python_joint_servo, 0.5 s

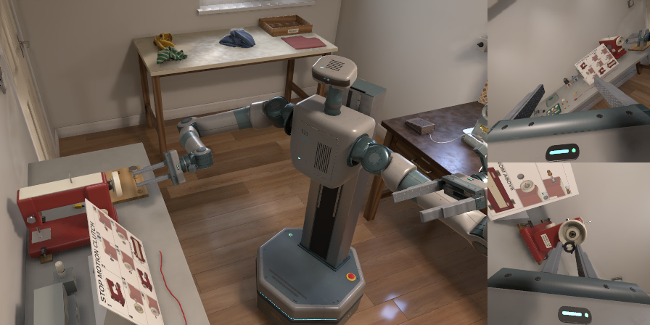R joints 54 54 -58 128 -8 -89 15, 705 -378 194, 92 -37 -11, -9 -48 87, 33. L joints 36 80 28 103 -67 77 -32, 488 509 513, 81 -55 -22, -59 -70 -40, 128. Torso joints 584. Base. Camera 1283 722 1149, -58 -56 -59, -71 71 3
right.servo_j([0.950, 0.949, -1.013, 2.230, -0.144, -1.556, 0.264])
right.gripper.move(0.033)
left.servo_j([0.626, 1.394, 0.481, 1.791, -1.161, 1.350, -0.554])
left.gripper.move(0.128)
torso.move(0.584)
base.move(0.000, 0.000, 0.000)

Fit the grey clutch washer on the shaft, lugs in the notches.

right.servo_j([0.964, 0.883, -1.040, 2.083, -0.290, -1.469, 0.314])
right.gripper.move(0.000)
left.servo_j([0.626, 1.392, 0.484, 1.792, -1.161, 1.352, -0.553])
